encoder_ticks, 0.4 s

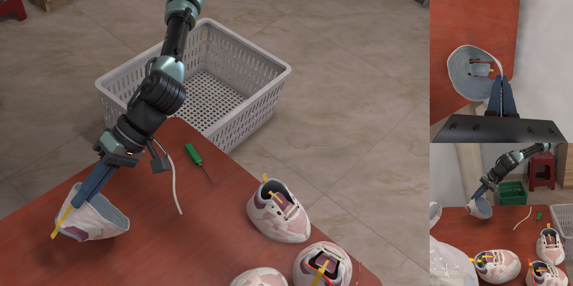R joints -17 35 -75 69 -4 -52 151, 416 475 138, 56 44 -70, 55 43 71, 2. Torso joints 589. Camera 265 1005 903, -9 -66 -74, -99 2 10
1860,2452,1191,2831,1998,1456,3764,2,589

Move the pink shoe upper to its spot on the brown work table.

1825,2415,1209,2904,2046,1327,3737,0,589
